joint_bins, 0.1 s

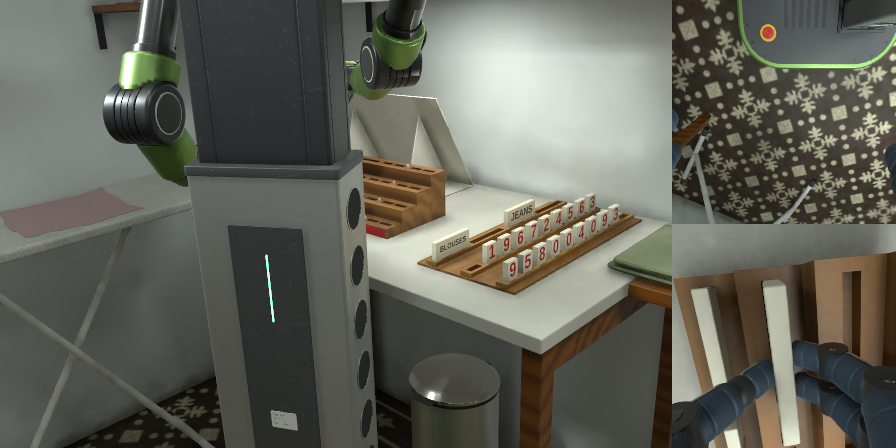R joints -37 32 55 27 -96 64, 520 144 965, 20 -4 -98, 86 -47 19, 5, tips 0 -12 144, 12 11 146, -12 11 147. L joints -4 -34 89 -1 -93 -1, 92 222 773, 2 -1 -100, -100 9 -3, 126, tips 0 75 145, 12 -74 147, -12 -74 147. Torso joints 816. Base. Camera -1035 -438 1398, 88 33 -33, 33 -94 -7

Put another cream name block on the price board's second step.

128 127 128 128 129 128 0 128 128 128 128 128 128 128 128 128 128 128 128 128 128 128 255 128 128 128 128 128 128 128 128 128 128 128 128 128
